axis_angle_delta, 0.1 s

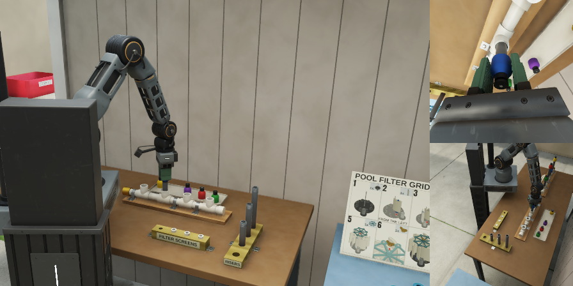R 309 -256 136, 0 -1 -100, 97 25 0, 31. Base. Camera -1204 -368 774, 95 -5 -31, -4 -100 3

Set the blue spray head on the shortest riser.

position: 0.0 0.1 -0.1; rotation: 0.02 -0.02 -1.00 29.0; gripper: 2.7
